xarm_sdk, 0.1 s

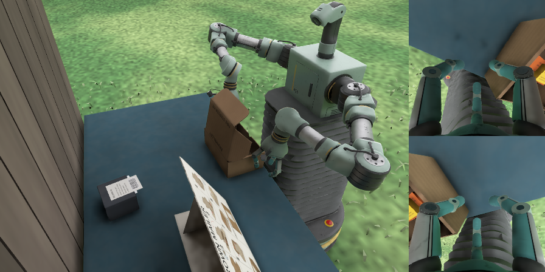R 398 -134 63, 14 15 -98, -83 -52 -20, 52, tips 0 -34 146, 30 17 147, -29 17 146. L 386 226 62, 16 -14 -98, 87 -45 20, 53, tips 0 35 147, 30 -18 146, -30 -17 146. Base. Camera 858 941 853, -24 -76 -61, -94 33 -3
right.set_servo_cartesian([397.8, -133.8, 62.9, -168.4, 3.0, -57.4])
right.set_gripper_position(313)
right.move_thumb(0.0, -34.5, 146.3)
right.move_index(29.5, 17.1, 146.6)
right.move_middle(-29.5, 17.0, 146.5)
left.set_servo_cartesian([385.6, 225.6, 62.3, 168.2, 2.9, 61.9])
left.set_gripper_position(320)
left.move_thumb(0.0, 34.6, 146.8)
left.move_index(30.1, -17.8, 146.3)
left.move_middle(-30.2, -17.1, 146.4)
base.move(0.0, 0.0, 0.0)

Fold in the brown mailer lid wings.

right.set_servo_cartesian([411.9, -109.6, 51.1, -168.5, 3.1, -57.7])
right.set_gripper_position(317)
right.move_thumb(0.0, -34.3, 146.2)
right.move_index(29.8, 17.3, 146.7)
right.move_middle(-29.7, 17.3, 146.5)
left.set_servo_cartesian([401.4, 201.2, 51.0, 168.4, 3.0, 61.6])
left.set_gripper_position(319)
left.move_thumb(0.0, 34.2, 146.1)
left.move_index(30.0, -17.8, 146.2)
left.move_middle(-30.2, -17.0, 146.3)
